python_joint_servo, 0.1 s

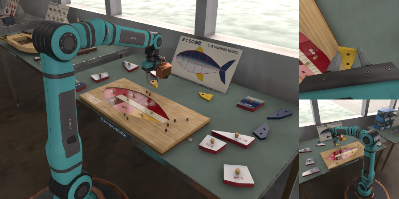R joints 2 3 106 0 70 111, 671 -24 68, 1 0 -100, 92 -39 1, 46. Base. Camera -371 -709 663, 72 49 -49, 55 -83 -3
arm.servo_j([0.040, 0.049, 1.858, -0.001, 1.226, 1.935])
arm.gripper.move(0.046)
base.move(0.000, 0.000, 0.000)

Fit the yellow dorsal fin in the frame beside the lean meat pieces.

arm.servo_j([0.048, -0.043, 1.969, 0.000, 1.209, 1.813])
arm.gripper.move(0.036)
